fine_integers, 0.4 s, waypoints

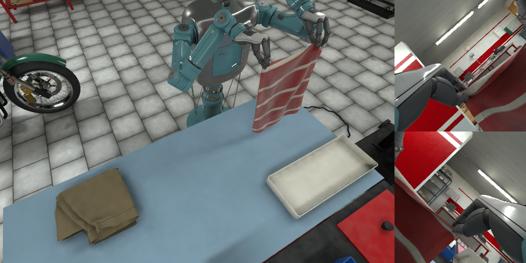R 570 -148 482, 66 11 -74, 73 12 67, 0, tips 13 38 125, 21 45 124, 2 48 125. L 571 102 482, 66 -12 -74, -73 13 -67, 0, tips 15 -36 125, 22 -50 126, 2 -49 125. Base. Camera 1022 -659 956, -53 27 -81, 48 88 -2
57019,-14819,48228,16555,19614,7536,0,1259,3755,12512,2078,4461,12366,235,4756,12532,57121,10222,48209,-16433,19683,-7596,0,1504,-3626,12490,2196,-5043,12573,223,-4876,12485,0,0,0

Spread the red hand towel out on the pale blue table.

57012,-14826,48236,16556,19613,7536,0,1819,6899,11071,1850,2860,11545,503,3674,11956,57139,10323,48215,-16558,19780,-7512,0,1922,-6768,11073,1831,-2877,11504,463,-4001,11988,-1,-1,0
